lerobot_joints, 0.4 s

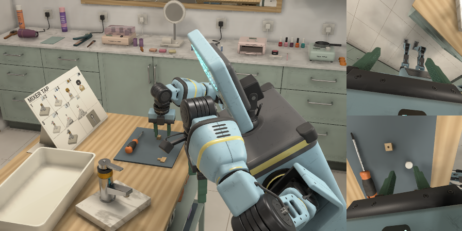R joints 147 103 -109 123 84 -103 127, 322 -521 929, -2 -10 -99, -96 28 -1, 44. L joints 158 49 -80 118 -46 109 -100, 324 208 1182, 0 0 -100, 0 -100 0, 110. Torso joints 381. Base. Camera 516 1082 1825, -13 -89 -45, -99 16 -1
{"right_j1.pos": 147.1, "right_j2.pos": 102.6, "right_j3.pos": -109.2, "right_j4.pos": 123.1, "right_j5.pos": 84.5, "right_j6.pos": -103.3, "right_j7.pos": 126.9, "right_grip.pos": 40, "left_j1.pos": 158.4, "left_j2.pos": 48.8, "left_j3.pos": -80.4, "left_j4.pos": 118.2, "left_j5.pos": -46.1, "left_j6.pos": 109.2, "left_j7.pos": -100.4, "left_grip.pos": 100, "t1.pos": 380.6, "forward.pos": 0.0, "left.pos": 0.0, "turn_left.pos": 0.0}

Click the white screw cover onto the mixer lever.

{"right_j1.pos": 147.1, "right_j2.pos": 107.3, "right_j3.pos": -108.5, "right_j4.pos": 122.9, "right_j5.pos": 87.6, "right_j6.pos": -101.1, "right_j7.pos": 121.1, "right_grip.pos": 40, "left_j1.pos": 158.5, "left_j2.pos": 48.8, "left_j3.pos": -80.4, "left_j4.pos": 118.2, "left_j5.pos": -46.1, "left_j6.pos": 109.2, "left_j7.pos": -100.4, "left_grip.pos": 100, "t1.pos": 380.6, "forward.pos": 0.1, "left.pos": 0.1, "turn_left.pos": 0.0}
